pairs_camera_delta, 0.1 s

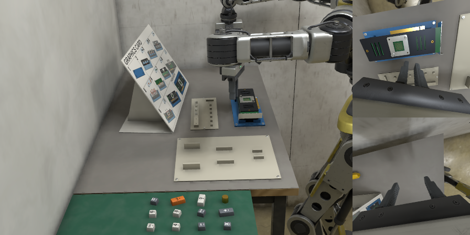R 224 -291 1833, 6 89 46, 100 -4 -7, 67. L 202 -80 1514, 7 88 46, -41 45 -80, 16. Base. Camera 722, -7 -89 -46

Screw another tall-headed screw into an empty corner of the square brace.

R: position x=+0 y=+0 z=+0 rotation rx=-0.1 ry=+0.0 rz=+0.0 | L: position x=-27 y=+2 z=+1 rotation rx=-1.7 ry=-23.0 rz=-12.0 | base forward=+0 left=+0 turn_left=+0.0
